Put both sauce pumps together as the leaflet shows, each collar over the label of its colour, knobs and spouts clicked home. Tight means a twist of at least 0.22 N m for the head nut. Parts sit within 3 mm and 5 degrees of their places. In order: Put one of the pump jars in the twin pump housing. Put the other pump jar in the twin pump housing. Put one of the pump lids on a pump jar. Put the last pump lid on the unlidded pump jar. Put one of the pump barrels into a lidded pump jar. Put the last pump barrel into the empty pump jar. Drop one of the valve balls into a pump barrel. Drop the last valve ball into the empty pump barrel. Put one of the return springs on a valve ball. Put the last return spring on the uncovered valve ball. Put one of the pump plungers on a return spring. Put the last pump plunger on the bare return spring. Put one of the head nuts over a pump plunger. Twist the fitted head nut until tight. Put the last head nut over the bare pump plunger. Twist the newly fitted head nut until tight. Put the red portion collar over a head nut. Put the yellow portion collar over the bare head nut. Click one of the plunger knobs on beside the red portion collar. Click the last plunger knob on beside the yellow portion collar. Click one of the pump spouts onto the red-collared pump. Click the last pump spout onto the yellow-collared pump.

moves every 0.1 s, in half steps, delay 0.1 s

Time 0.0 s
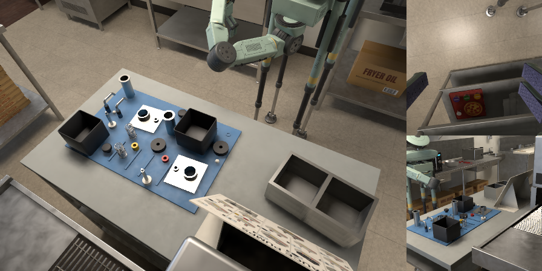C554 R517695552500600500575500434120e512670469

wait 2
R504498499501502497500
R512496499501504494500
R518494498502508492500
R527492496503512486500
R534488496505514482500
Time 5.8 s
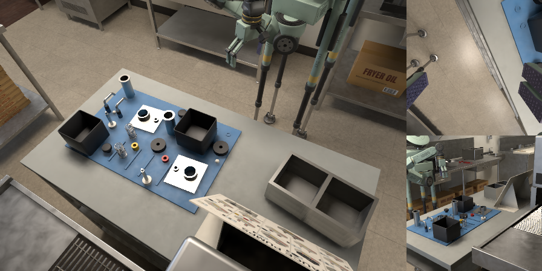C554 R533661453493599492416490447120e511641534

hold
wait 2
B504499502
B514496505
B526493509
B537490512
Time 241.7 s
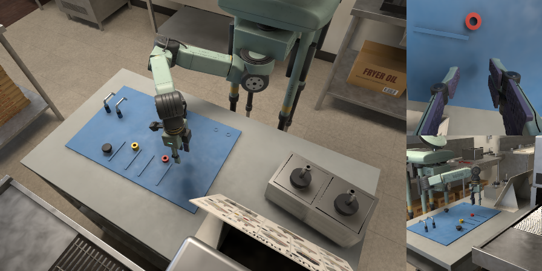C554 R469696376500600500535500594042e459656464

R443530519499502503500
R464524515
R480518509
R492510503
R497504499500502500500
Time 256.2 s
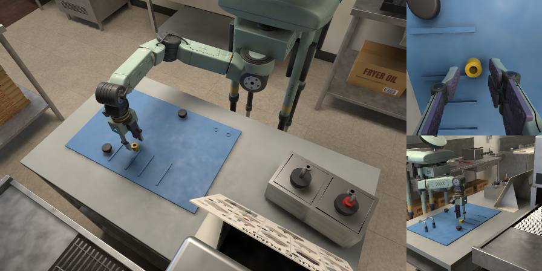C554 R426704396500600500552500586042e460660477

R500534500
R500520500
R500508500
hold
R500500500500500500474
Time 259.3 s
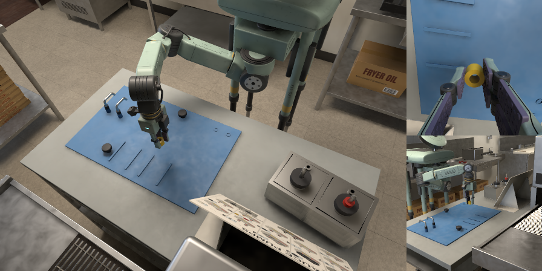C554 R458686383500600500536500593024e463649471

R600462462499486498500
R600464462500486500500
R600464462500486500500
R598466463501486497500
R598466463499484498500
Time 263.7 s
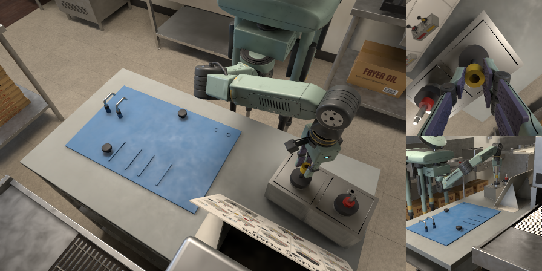C554 R564665341500600501484499599024e500635397

R500520500
R500536500
R499542498
R500540500500500500518
R500524500
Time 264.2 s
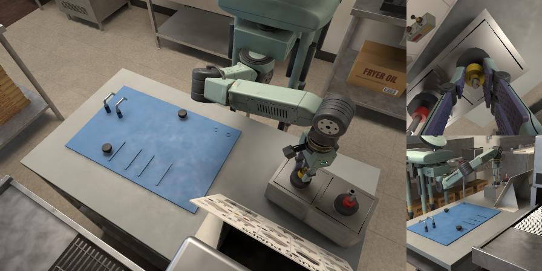C554 R564673341500600501484499599024e498637397

hold
R500500500
hold
hold
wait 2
R500474500
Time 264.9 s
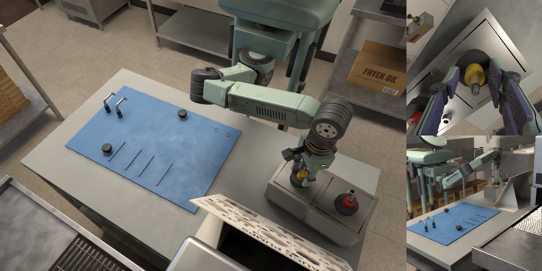C554 R564675341500600500484500599042e497638396

R498450501
R481446508e500486510
R460458515
R429476527
R409490537500500500512
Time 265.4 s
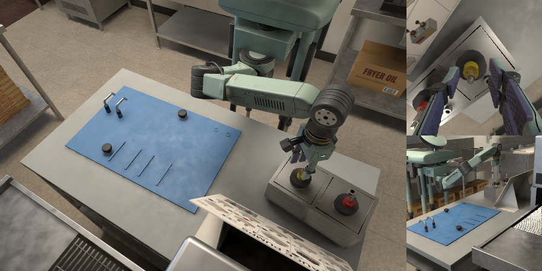C554 R560665343500600500484500599042e497636399

R402502547
R402508552e427524567
R404514558e429530570
R408518560e436532573
R408520564e439534578
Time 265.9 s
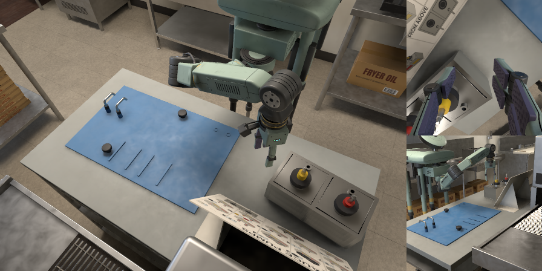C554 R535665355501600500484501599054e478640416

R413520564e447532582
R415522567e457514601
R417524570e466508610
R420526574e474504619
R425528575e482510616
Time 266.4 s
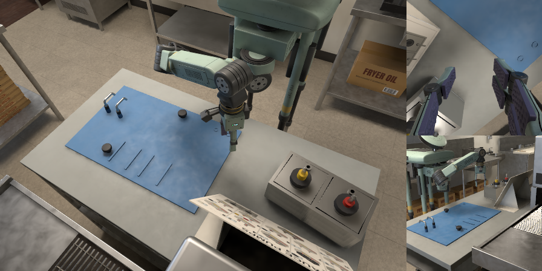C554 R512671373500600500484500599054e465646442

R427528578e492508621
R427530581e497516618
R431530583e510510621
R435532583e522504622
R437532586e530510620
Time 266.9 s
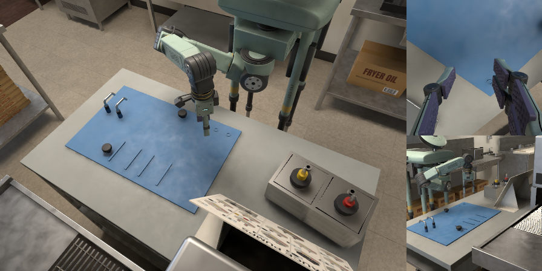C554 R492679395500600500484500599054e463650474

R443534587e536516613
R444538589e545516612
R448540588e558504608
R455542586e558512596
R461544582e561510587
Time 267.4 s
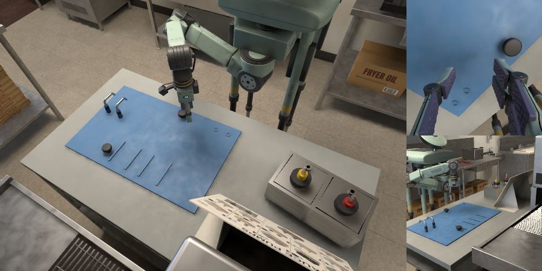C554 R477689418501600500484500599054e474653505

R472542565e549514566
R480540550
R489532527
R495524513
R499512506
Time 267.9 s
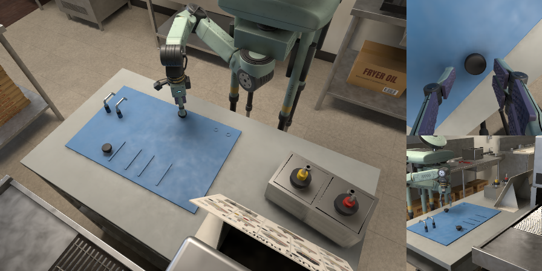C554 R470700434500600500484500599054e485658521

R500504500
hold
hold
R500518500
R501536497498500501500
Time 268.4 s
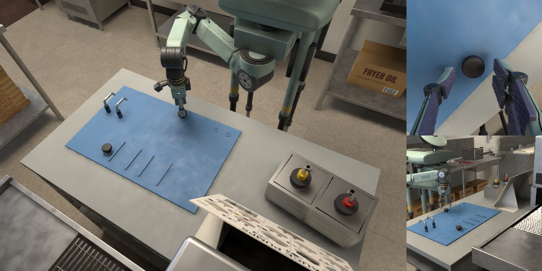C554 R470701434500600500484500599054e485659521

R501542497
R500536500
R500522500
hold
hold
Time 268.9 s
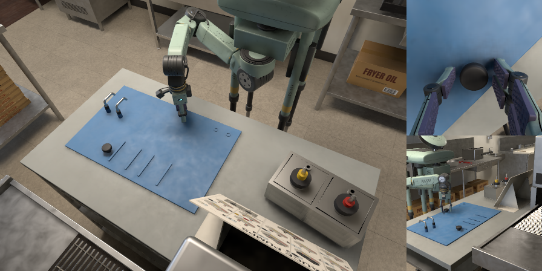C554 R470710434500600500484500599054e484663522

R500500500500500500472
R500500500
hold
hold
hold
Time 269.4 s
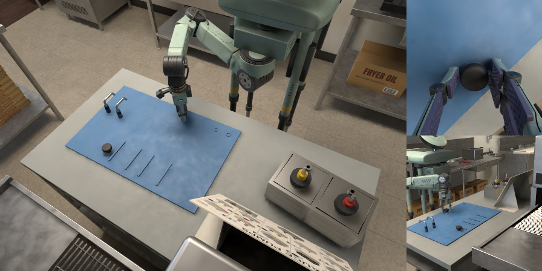C554 R470710434500600500484500599040e484663522

hold
hold
hold
hold
hold
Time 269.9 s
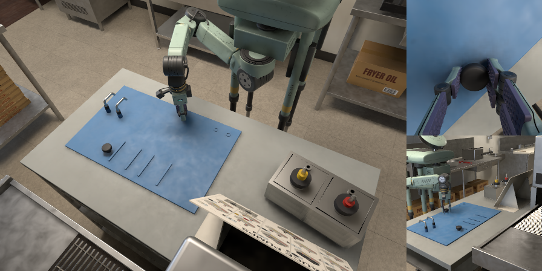C554 R470710434500600500484500599035e484663522

R500482500
R500466500
R500462500
R500468500
R500480500
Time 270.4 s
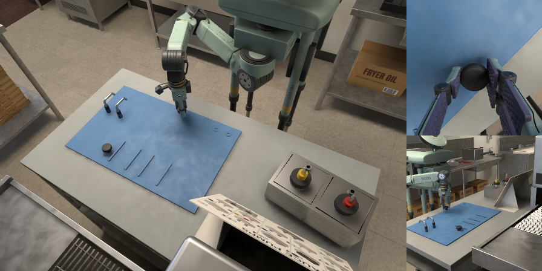C554 R470704434500600500484500599035e485661522

hold
hold
hold
R512478489
R526456475
R546448457
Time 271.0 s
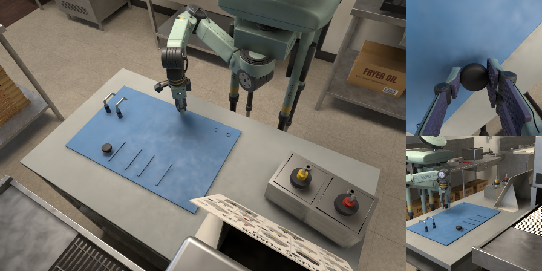C554 R471701433500600499484500599035e485658521

R560450442
R567454435e465460434
R571458433e452480422
R574460431e446490409
R574464431e447490401
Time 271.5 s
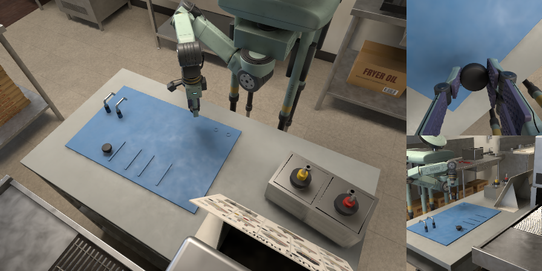C554 R487687418499600500484500599035e477647505

R574466431e451492388
R576468430e463486385
R576470430e486468394
R577468428e504452398
R576470430e500470386
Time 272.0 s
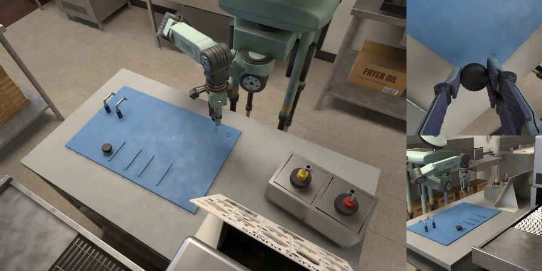C554 R506678399499600500484500599035e467642477

R574472428e496494372
R573474429e502502368
R576474430e518492377
R579472427e530490381
R576474427e540490388
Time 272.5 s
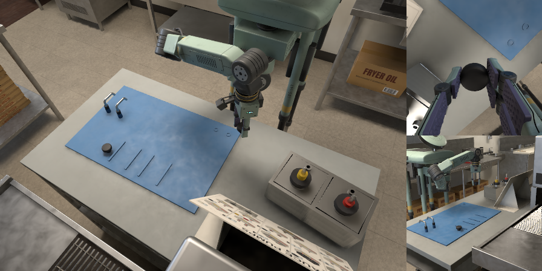C554 R527670380500600500484500599035e469637444

R574476428e545496392
R577476428e554498394
R579478427e564488409
R574478428e567494414
R574478428e572504413
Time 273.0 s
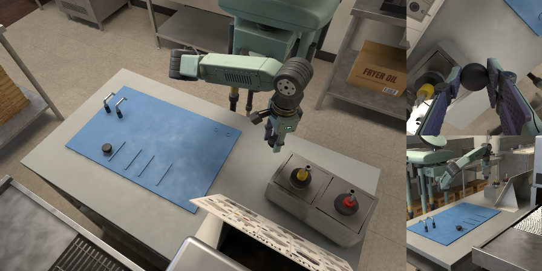C554 R548664361500600501484499599035e483634415

R576480427e578500423
R576482427e586490437
R576482427e588488445
R576486427e595492448
R576490427e600498452
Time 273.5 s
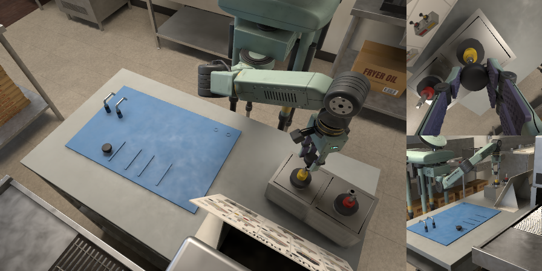C554 R568658342500600501484499599035e506633395

R573494426e602504458
R566498434e596506464
R555506446
R541514458
R523518473
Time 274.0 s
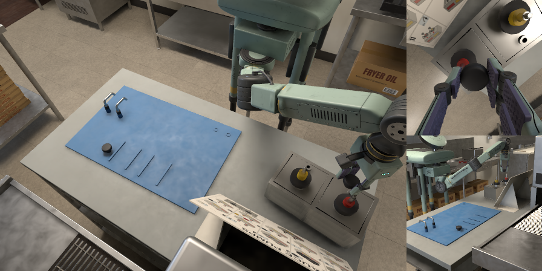C554 R587657324500600501484499599035e532634384

R509518484
R500512493
hold
R500500500
hold
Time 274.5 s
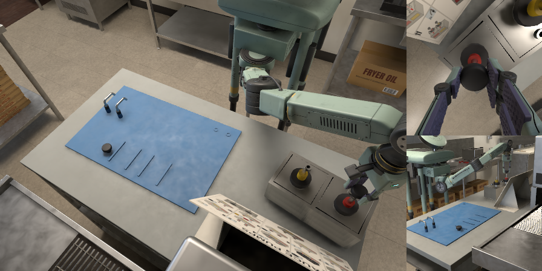C554 R591660320500600500484500599035e536636382

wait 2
R500502500
R499504498
R499506498
R500508500
R500512500
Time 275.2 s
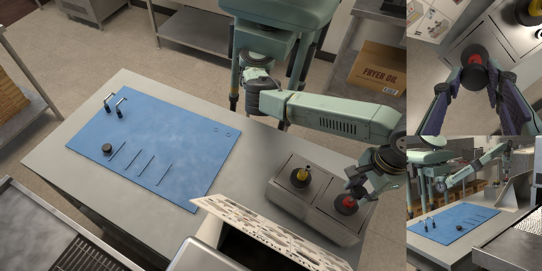C554 R591661320500600500484500599035e536637382

R500512500
hold
hold
hold
R498516501
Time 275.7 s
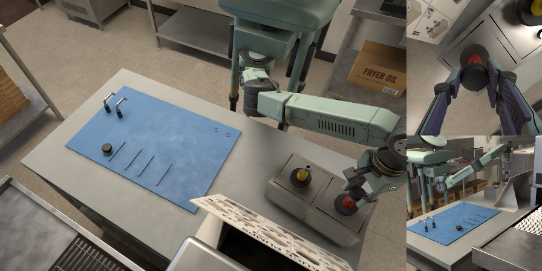C554 R591663320500600500484500599035e535637382

R498528501
R500522500
R501522497
hold
hold
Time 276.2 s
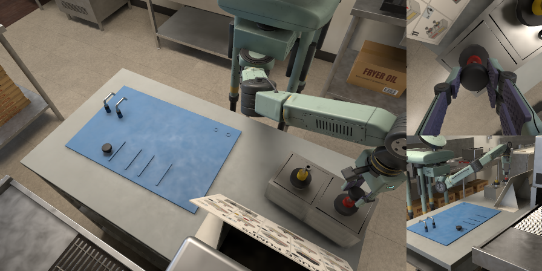C554 R591664321500600499484501599035e533638382

R501506497
R501490497
R501474497
R501464502
R501476502
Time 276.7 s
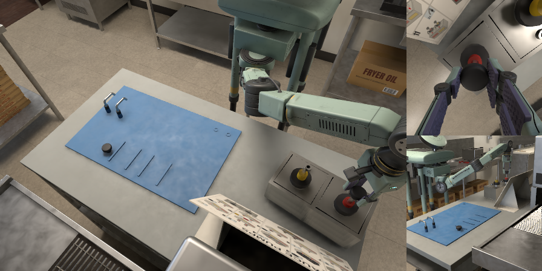C554 R591661320500600500484500599035e536637382

R500492500
hold
hold
R501516502
R501532502500500500525
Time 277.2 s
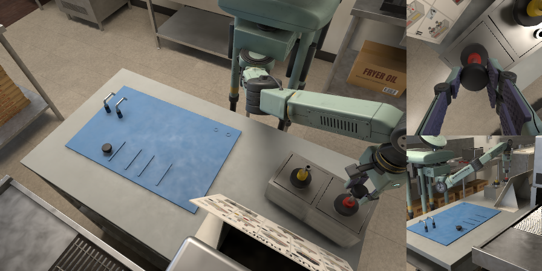C554 R591660320500600499484500599035e537636382

R500528500
R498510501
hold
hold
hold
